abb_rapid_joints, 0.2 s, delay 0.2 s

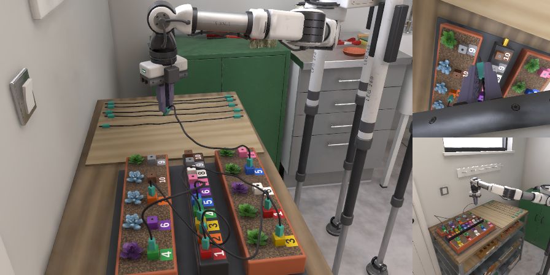R joints -50 105 91 64 75 95 59, 848 181 212, 2 -2 -100, -96 -28 -1, 11. Torso joints 677. Base. Camera 1076 1047 609, -32 -81 -48, -93 37 -1
MoveAbsJ [-50.0,104.9,90.7,64.1,75.1,94.6,59.0], vmax, fine, tool0;
g_MoveTo 10.7;
Set_torso [677.3];
Set_base [0.0,0.0,0.0];

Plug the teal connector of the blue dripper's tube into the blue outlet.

MoveAbsJ [-46.1,107.2,100.7,52.5,86.3,97.8,70.5], vmax, fine, tool0;
g_MoveTo 0.0;
Set_base [0.1,0.2,0.0];
